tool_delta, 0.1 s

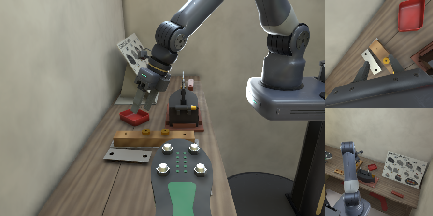R -73 286 662, -43 90 -4, 47 26 84, 57. Base. Camera 412, -1 40 92, 100 4 0

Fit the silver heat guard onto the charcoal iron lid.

R490463531496507478506
